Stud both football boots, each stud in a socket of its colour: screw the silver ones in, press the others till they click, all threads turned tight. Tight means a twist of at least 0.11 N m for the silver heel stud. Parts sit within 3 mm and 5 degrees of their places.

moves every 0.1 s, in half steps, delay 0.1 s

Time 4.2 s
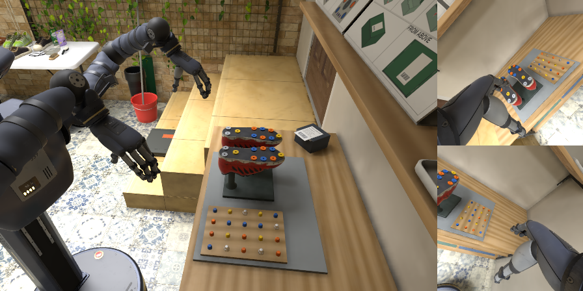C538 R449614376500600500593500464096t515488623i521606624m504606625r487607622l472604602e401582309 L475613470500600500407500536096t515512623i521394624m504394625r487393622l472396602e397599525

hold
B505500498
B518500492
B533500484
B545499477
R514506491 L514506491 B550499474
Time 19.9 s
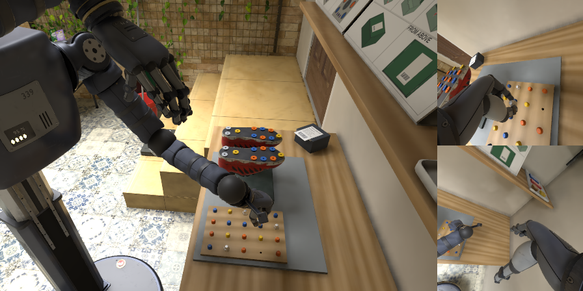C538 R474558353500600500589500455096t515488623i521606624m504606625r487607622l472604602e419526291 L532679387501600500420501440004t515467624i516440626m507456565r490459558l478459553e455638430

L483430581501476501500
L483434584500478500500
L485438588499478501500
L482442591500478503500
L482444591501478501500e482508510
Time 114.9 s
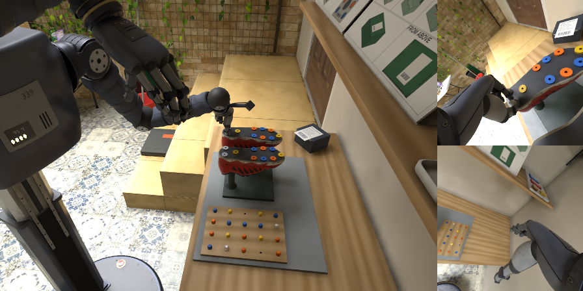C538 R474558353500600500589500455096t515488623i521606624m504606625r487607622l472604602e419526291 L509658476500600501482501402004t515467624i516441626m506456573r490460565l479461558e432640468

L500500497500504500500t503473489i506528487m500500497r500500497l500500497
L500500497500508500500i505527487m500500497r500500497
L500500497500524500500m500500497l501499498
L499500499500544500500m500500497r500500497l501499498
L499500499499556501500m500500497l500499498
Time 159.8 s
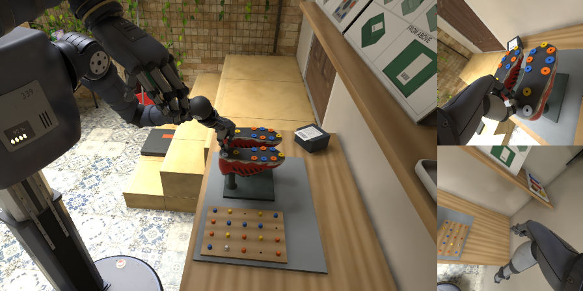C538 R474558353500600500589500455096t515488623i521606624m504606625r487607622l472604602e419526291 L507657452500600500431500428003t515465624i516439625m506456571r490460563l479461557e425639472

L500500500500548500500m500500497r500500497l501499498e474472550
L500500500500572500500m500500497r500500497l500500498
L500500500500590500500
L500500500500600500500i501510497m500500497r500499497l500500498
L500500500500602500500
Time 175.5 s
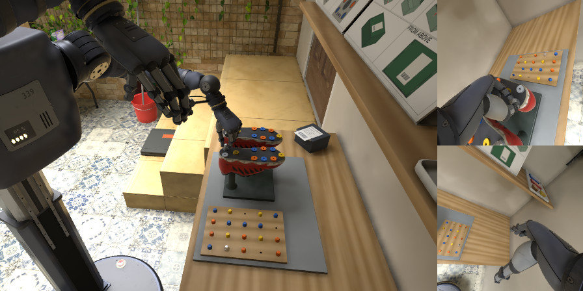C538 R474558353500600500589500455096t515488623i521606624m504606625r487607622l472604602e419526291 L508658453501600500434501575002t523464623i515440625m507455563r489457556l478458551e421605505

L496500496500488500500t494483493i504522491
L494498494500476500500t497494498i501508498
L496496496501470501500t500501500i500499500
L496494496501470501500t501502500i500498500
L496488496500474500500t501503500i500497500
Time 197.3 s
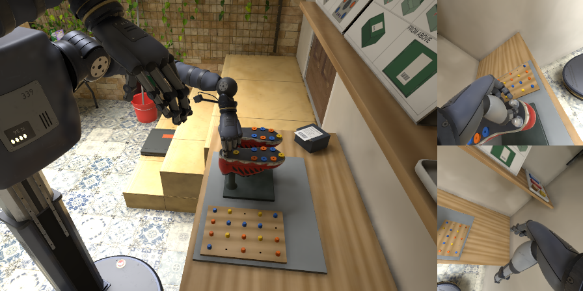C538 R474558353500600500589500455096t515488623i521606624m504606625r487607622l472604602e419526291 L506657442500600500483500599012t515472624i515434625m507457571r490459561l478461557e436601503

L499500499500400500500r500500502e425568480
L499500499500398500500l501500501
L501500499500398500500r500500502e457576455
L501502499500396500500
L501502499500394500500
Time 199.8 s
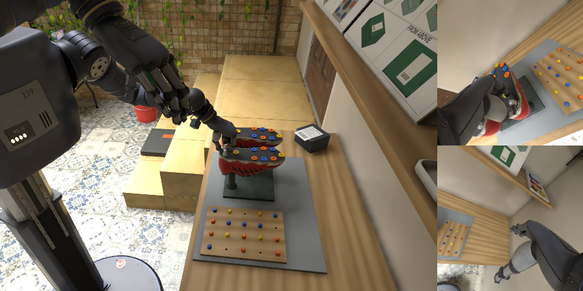C538 R474558353500600500589500455096t515488623i521606624m504606625r487607622l472604602e419526291 L506657443500600501402500519003t515466623i516440625m507456566r490459558l479460553e418623493

L499500499500600500500
L499500499499598499500m500499499r500499499l500499499e551438527
L497500500497598500500
L499500499499600501500
L499500499500600500500
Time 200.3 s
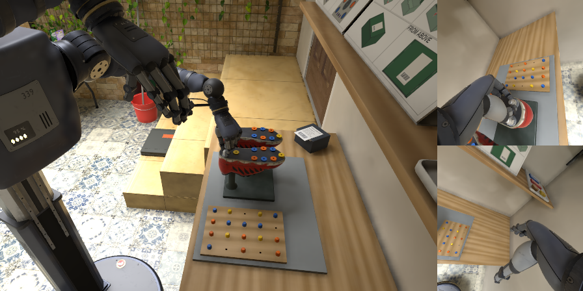C538 R474558353500600500589500455096t515488623i521606624m504606625r487607622l472604602e419526291 L506657443500600500458500591004t515466623i516440625m507455563r490458556l478458551e430603504

L499500499500598500500e577494472
L499500499499596501500
L497500500499596501500
L497500500500590500500t501495499i501506499
L499500499500578500500t500499500i500501500
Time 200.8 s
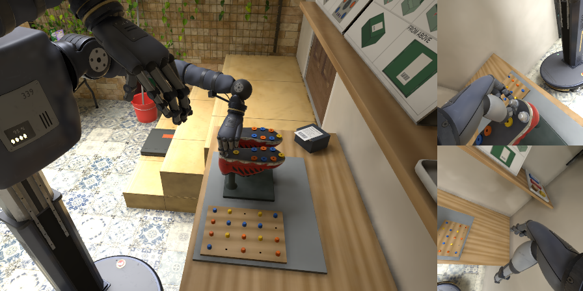C538 R474558353500600500589500455096t515488623i521606624m504606625r487607622l472604602e419526291 L506657442500600500547500588004t515466624i516440625m507455563r490458556l478458551e451602496

L499500499500554500500t500501500i500499500
L499500501t500502500i500497500
L499500501501488499500t500502500i500497500
L500500500500456500500
L499500501500432500500t500501500i500498500m500500502r500501502l500501501
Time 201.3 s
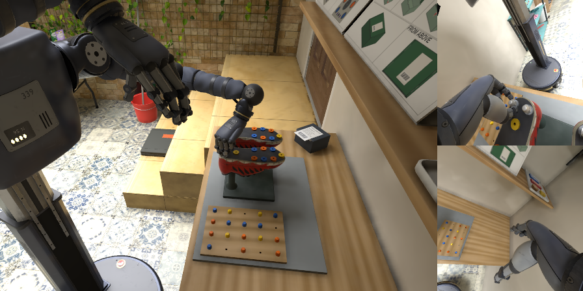C538 R474558353500600500589500455096t515488623i521606624m504606625r487607622l472604602e419526291 L506657442500600500575500566008t515469624i516437625m507455563r490458556l478458551e457605489

L499498501500418500500t500502500m500502504r500501504l501502503
L499498499500410500500i499498500m500503505l501502506
L499498499500406500500m499501506r500501506l500500504e430474546
L500498500499406499500l500500502
L500500500499406499500m500500503r500501504l500500502
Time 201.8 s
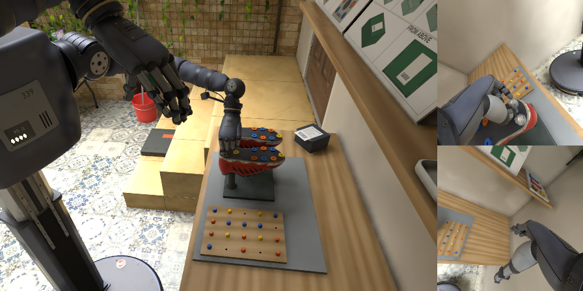C538 R474558353500600500589500455096t515488623i521606624m504606625r487607622l472604602e419526291 L506657443500600500508500600011t515471624i515434625m507458569r490459561l478460556e443598502

L499500499500406500500t500501500m500500502e430516515
L499500499500406500500m500500502r500500502l500500502e424560493
L499500499500404500500m500500502e424596466
L500500500500400500500m500499502e440598453
L501500499500398500500
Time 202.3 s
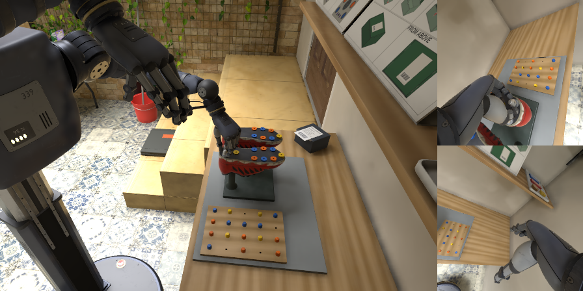C538 R474558353500600500589500455096t515488623i521606624m504606625r487607622l472604602e419526291 L506657443500600500428500569012t515472624i515434626m506458572r490460566l478460559e423609503

L501502499500396500500l501501501
L501502499501396501500
L500502497501396501500m500500501e522584405
L500500497501396501500i500502500
L500500497501408501500t500496500i500506500
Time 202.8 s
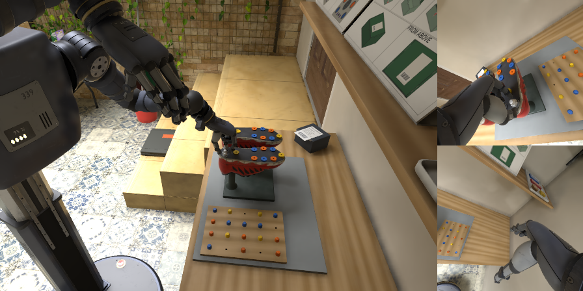C538 R474558353500600500589500455096t515488623i521606624m504606625r487607622l472604602e419526291 L506657443501600499402500479012t515472624i515434626m507457574r490460566l479461560e419632484

L499502496501426501500
L499502496500454503500i501506500
L500502497500482503500t500497501i501506500
Lt500497500i500501499
L499500499501500501500t501500500i500503499
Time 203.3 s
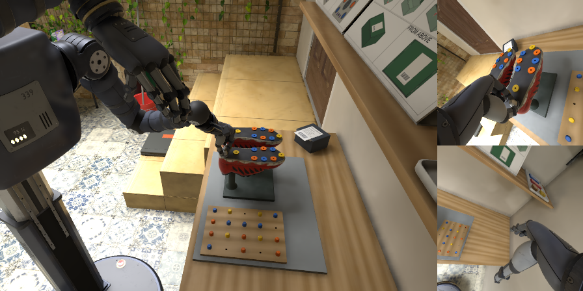C538 R474558352500600500589500455096t515488623i521606624m504606625r487607622l472604602e419526291 L506657443501600499429500429005t515468624i516440626m507457574r490460566l479461560e426642466

Lt500496499i501508498m500500499r500500499l500500499
Lt500492498i502513497m500500497r500500497l500500498
L499500499500504500500t501489496i503515495l501500497
L499500499500510500500m500500497r500500497
L499500499500526500500m500500497r500500497l501499497
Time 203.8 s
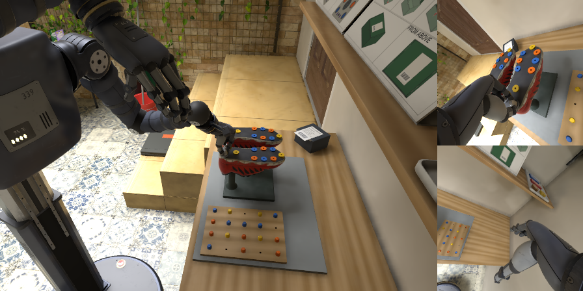C538 R474558353500600500589500455096t515488623i521606624m504606625r487607622l472604602e419526291 L506657443501600500429500430004t515467624i516441626m507457572r490460564l479461558e426641467

L497500497500548500500m500500497
L497500497500574500500i501513496m500500497r500500497l500500498e466458578
L499500499499594501500t501490497m500500497r499500497l500500498
L499500499499602501500
L496500499500604500500m500500497r500499498l500499498
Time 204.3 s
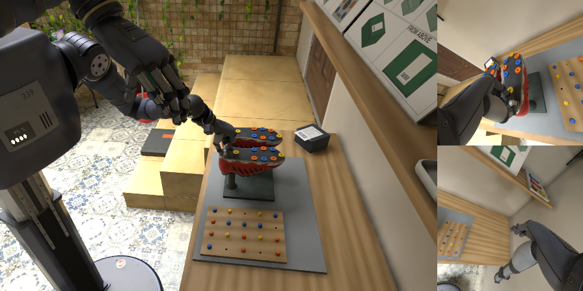C538 R474558353500600500589500455096t515488623i521606624m504606625r487607622l472604602e419526291 L506657443500600500403500476003t516467624i516441626m507456567r490460560l479461554e420633483

L496500499500604500500
L496502499499604501500
L497502500497604500500m500499498r499499499l500499499e538410553
L497500500497600500500
L497500500500600500500e561452512
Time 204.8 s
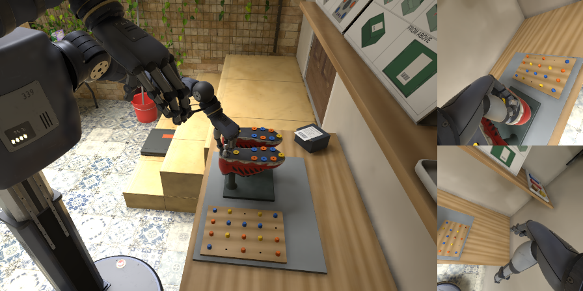C538 R474558353500600500589500455096t515488623i521606624m504606625r487607622l472604602e419526291 L506657442500600501426500567003t515467624i515441626m507456564r490459557l479459552e423609503

L497502500500602500500r500499499l500499499
L497502500499604501500
L499500501499602501500
L499500501500600500500
L499500501500598500500
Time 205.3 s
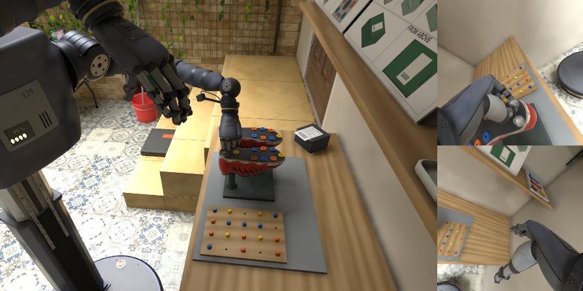C538 R474558353500600500589500455096t515488623i521606624m504606625r487607622l472604602e419526291 L506657442500600500511500599004t515467624i516441626m507455563r490458556l478458551e443600501

L499500501500592500500t500494499i501507498
L499500501500578500500t500499500i500501500
L499500501501554501500t500501500i500499500
Lt500502500i500497500
L500500500500488500500t500503499i500497499
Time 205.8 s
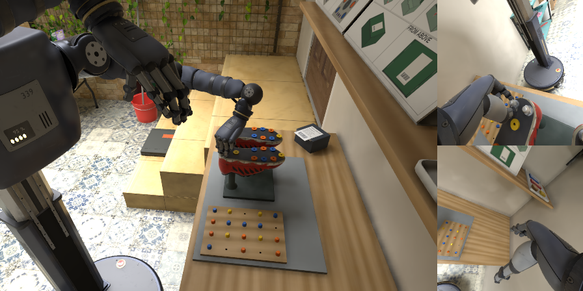C538 R474558352500600500589500455096t515488623i521606624m504606625r487607622l472604602e419526291 L506657442500600499577500564006t515469624i515440627m507455563r490458556l478458551e458605489

L500500500500456500500t500505500i499493499m500500502r500501502l500501501
L499500501501432499500t500504500i499495499r500501504l500502504
L499498501500416500500t500500501m500501507l501503504
L500498500499408499500m500501504r500501506l501501505e434472553
L499498499499406499500t500499500i500501500
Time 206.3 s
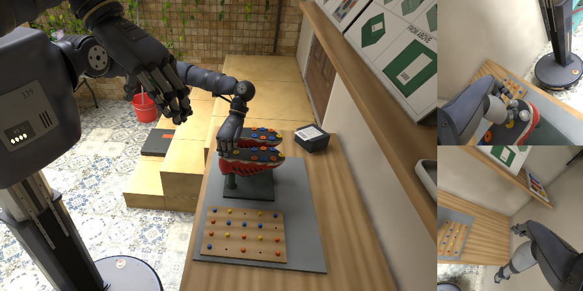C538 R474558353500600500589500455096t515488623i521606624m504606625r487607622l472604602e419526291 L506657443500600500542500591014t515473624i515433625m507456566r490459560l478460554e450601497

L499498499500406500500m499501504r500500504l500500503
L500500500500408500500r500500502e427504524
L499502499500406500500r500500502l500500502
L499500499500404500500m500499502e422560491
L499500499499404499500l501500501e422600463
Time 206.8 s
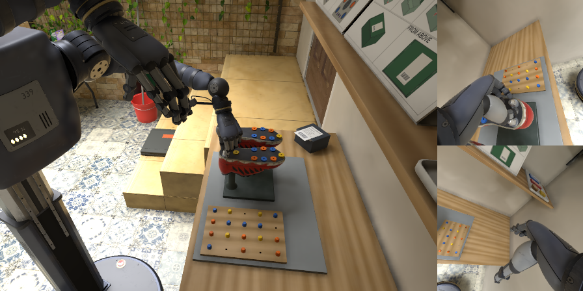C538 R474558353500600500589500455096t515488623i521606624m504606625r487607622l472604602e419526291 L506657442500600500456500590012t515472624i515434625m506458572r490460565l478461559e431599506

L500500500500400500500e437602450
L500500500500398500500m500499501
L501500499500396500500
L501502496501396501500m500500501
L501502496501396501500
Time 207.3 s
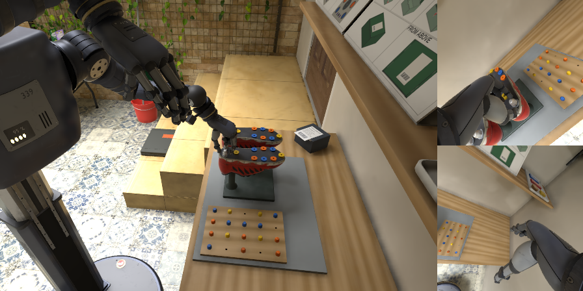C538 R474558353500600500589500455096t515488623i521606624m504606625r487607622l472604602e419526291 L506657443500600499402501517012t515472624i515434625m506456574r490460566l479461560e417623493

L500502497501396501500t500499500i500501500
L499500496501408501500t500496500i500505500
L499500496501424501500
L499502496500452503500t500496500i501505500
Lt500496500i501505500
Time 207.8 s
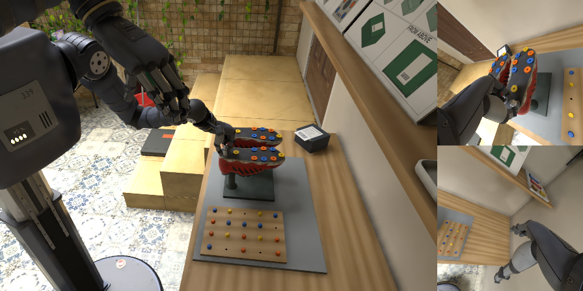C538 R474558352500600500589500455096t515488623i521606624m504606625r487607622l472604602e419526291 L506657443502600499424501435007t515469624i515438625m506457574r490460566l479461560e425641469

Li500501500
L500500500501500501500t500501500i500502499
Lt500496499i500506498m500500499r500500499
Lt501492497i502510497m500500497r500500497l500500498
L499500499500504500500t501488496i502512496
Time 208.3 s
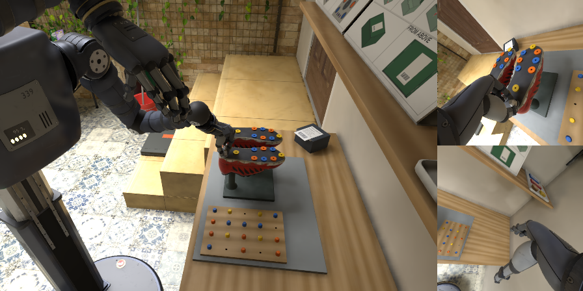C538 R474558353500600500589500455096t515488623i521606624m504606625r487607622l472604602e419526291 L506657443500600500430500429005t515468624i515439625m506457574r490460566l479461559e427642466

L499500499500508500500t501489497m500500497r500500497l501500497
L499500499500526500500t501490497m500500497r500500497
L500500500500550500500m500500497r500500497l501500498
L500500500500574500500m500500497r500500497l500500498
L499500499500592500500e463442595
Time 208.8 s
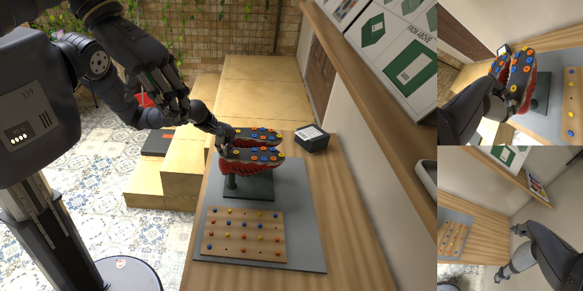C538 R474558353500600500589500455096t515488623i521606624m504606625r487607622l472604602e419526291 L506657443500600500417500445003t515466624i516440625m506456569r490460561l479460556e423639472

L499500499500600500500m500500497r500499497l500500498
L499500499499604501500
L499500499499604501500m500500497r500499498l500499498
L499500499497604500500
L497500500497600500500m500499498r499499499e535414550
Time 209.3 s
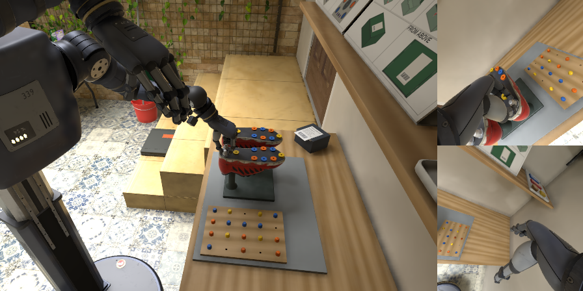C538 R474558353500600500589500455096t515488623i521606624m504606625r487607622l472604602e419526291 L506657443500600501406499534003t515466624i516440625m507456565r490459558l479460553e419619497

L497500500499596499500
L499500499500596500500m500499498r500499499l500499499e560454513
L499500499500600500500
L499500499499602501500
L499500499499602501500
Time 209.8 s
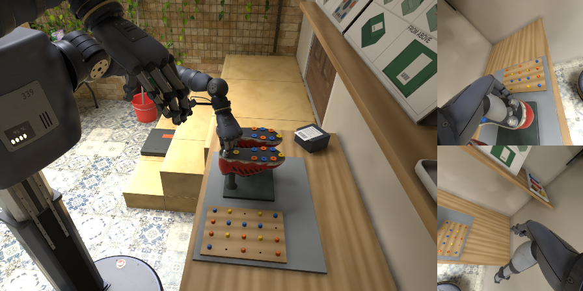C538 R474558353500600500589500455096t515488623i521606624m504606625r487607622l472604602e419526291 L506657442500600501471499596004t515466624i516440625m507455562r490458556l478459551e434602504

L497500500500600500500e577508461
L497500500500598500500
L497500500500594500500t501494498i501507498
L499498501500580500500t500499500i500501500
L500498500500558500500t500501500i500499500
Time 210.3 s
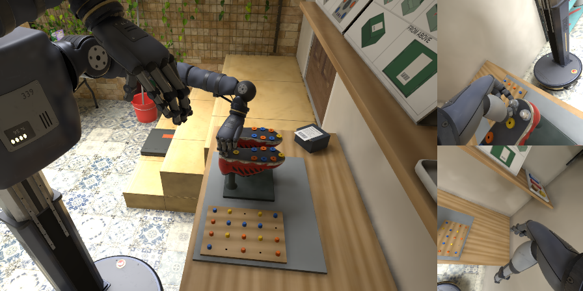C538 R474558352500600500589500455096t515488623i521606624m504606625r487607622l472604602e419526291 L506657442501600500559500580004t515467624i516440625m507455562r490458556l478458551e454603493

Lt500502500i500498500
L497500500500492500500t500503500i500497500
L497500500500458500500
L499500501500434500500
L500500500500418500500t500501500i500498500m500501505r500500503l500501501
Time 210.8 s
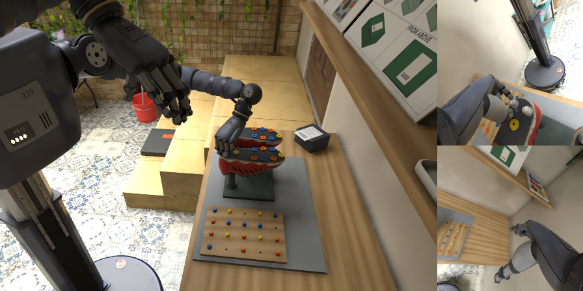C538 R474558353500600500589500455096t515488623i521606624m504606625r487607622l472604602e419526291 L506658442500600500568500573010t515470624i515437625m507455562r490458556l478458551e456604491

L500500500500408500500t500501500m500501504r500501504l501502505
L500498500500404500500t500501500m500501507r500502507l500501504
L499498499499406499500m500500503l500501503e426484539
L499498499499404499500t500501500m500500502r500501504l500500502
L499500499500402500500m500500502e421528513
